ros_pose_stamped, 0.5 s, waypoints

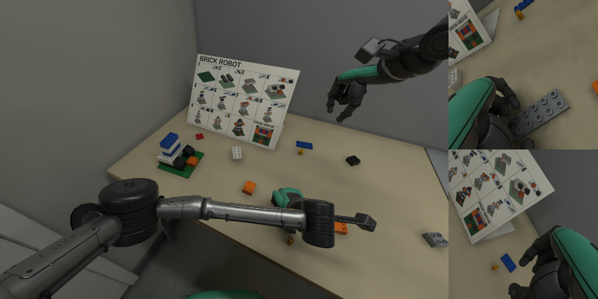R 494 -308 244, 0 0 -100, 100 10 0, 15, tips 15 26 124, 15 68 126, 6 44 75, -10 40 66, -21 39 60. L 336 -199 -1, -1 -1 -100, -99 13 1, 28, tips 16 -17 106, 16 -76 108, 6 -44 74, -10 -40 66, -21 -39 59. Base. Head -2 40. Camera 123 -3 487, 71 -3 -70, -4 -100 0
right_pose: {position: {x: 0.4937, y: -0.3079, z: 0.2439}, orientation: {x: -0.672, y: -0.741, z: 0.001, w: 0.001}}
right_gripper: {position: 0.0149}
right_thumb: {thumb_x: 0.0150, thumb_y: 0.0258, thumb_z: 0.1244}
right_index: {index_x: 0.0148, index_y: 0.0678, index_z: 0.1256}
right_middle: {middle_x: 0.0063, middle_y: 0.0436, middle_z: 0.0746}
right_ring: {ring_x: -0.0096, ring_y: 0.0401, ring_z: 0.0658}
right_little: {little_x: -0.0211, little_y: 0.0394, little_z: 0.0597}
left_pose: {position: {x: 0.3363, y: -0.1987, z: -0.0007}, orientation: {x: 0.660, y: -0.751, z: 0.000, w: 0.008}}
left_gripper: {position: 0.0275}
left_thumb: {thumb_x: 0.0160, thumb_y: -0.0174, thumb_z: 0.1065}
left_index: {index_x: 0.0161, index_y: -0.0762, index_z: 0.1079}
left_middle: {middle_x: 0.0064, middle_y: -0.0435, middle_z: 0.0744}
left_ring: {ring_x: -0.0097, ring_y: -0.0403, ring_z: 0.0658}
left_little: {little_x: -0.0214, little_y: -0.0389, little_z: 0.0592}
base: {forward: 0.0000, left: 0.0000, turn_left: 0.000}
head: {pan: -0.037, tilt: 0.694}

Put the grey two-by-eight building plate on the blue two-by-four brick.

right_pose: {position: {x: 0.4937, y: -0.3078, z: 0.2437}, orientation: {x: -0.672, y: -0.741, z: 0.001, w: 0.002}}
right_gripper: {position: 0.0150}
right_thumb: {thumb_x: 0.0150, thumb_y: 0.0255, thumb_z: 0.1244}
right_index: {index_x: 0.0146, index_y: 0.0681, index_z: 0.1256}
right_middle: {middle_x: 0.0062, middle_y: 0.0435, middle_z: 0.0751}
right_ring: {ring_x: -0.0097, ring_y: 0.0409, ring_z: 0.0662}
right_little: {little_x: -0.0209, little_y: 0.0394, little_z: 0.0602}
left_pose: {position: {x: 0.3354, y: -0.1988, z: -0.0060}, orientation: {x: 0.660, y: -0.751, z: 0.001, w: 0.009}}
left_gripper: {position: 0.0170}
left_thumb: {thumb_x: 0.0169, thumb_y: -0.0269, thumb_z: 0.1065}
left_index: {index_x: 0.0172, index_y: -0.0673, index_z: 0.1081}
left_middle: {middle_x: 0.0064, middle_y: -0.0435, middle_z: 0.0748}
left_ring: {ring_x: -0.0097, ring_y: -0.0403, ring_z: 0.0663}
left_little: {little_x: -0.0208, little_y: -0.0389, little_z: 0.0594}
base: {forward: 0.0001, left: 0.0000, turn_left: 0.000}
